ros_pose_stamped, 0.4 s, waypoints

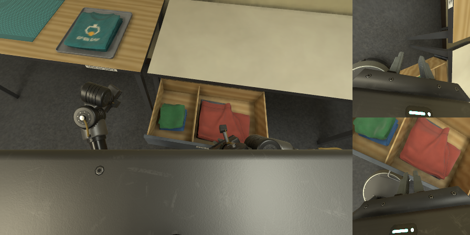R 285 -187 201, 47 3 -88, 45 -87 21, 12. L 477 287 239, 42 7 -91, 75 -58 30, 40. Base. Head 0 66. Camera 109 0 867, 41 0 -91, 0 -100 0
right_pose: {position: {x: 0.2847, y: -0.1873, z: 0.2011}, orientation: {x: 0.938, y: 0.249, z: 0.237, w: 0.047}}
right_gripper: {position: 0.0122}
left_pose: {position: {x: 0.4774, y: 0.2872, z: 0.2386}, orientation: {x: 0.865, y: 0.452, z: 0.206, w: 0.067}}
left_gripper: {position: 0.0398}
base: {forward: 0.0000, left: 0.0000, turn_left: 0.000}
head: {pan: 0.000, tilt: 1.151}

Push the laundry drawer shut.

right_pose: {position: {x: 0.2411, y: -0.1587, z: 0.1530}, orientation: {x: 0.943, y: 0.251, z: 0.218, w: 0.024}}
right_gripper: {position: 0.0000}
left_pose: {position: {x: 0.4776, y: 0.2871, z: 0.2384}, orientation: {x: 0.865, y: 0.452, z: 0.206, w: 0.067}}
head: {pan: 0.001, tilt: 1.150}
